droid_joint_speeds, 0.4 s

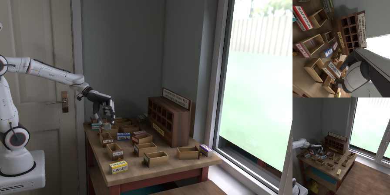R joints -20 -15 127 -76 62 22, 520 -24 132, 2 -63 -78, 100 0 2, 17, tips 21 40 176, 22 91 178, 9 64 89, -15 60 80, -32 60 72. Torso joints 373. Base. Camera 217 -1252 600, 39 89 -25, 92 -39 3

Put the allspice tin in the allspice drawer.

[0.00, 0.04, 0.00, -0.03, 0.04, 0.04, 0.99, 0.000, 0.000, 0.000, 0.000, 0.000, 0.000, 0.000, 0.000, 0.000, 0.000, 0.000, 0.000, 0.000, 0.000, 0.000, 0.000, 0.000, 0.000, 0.000]
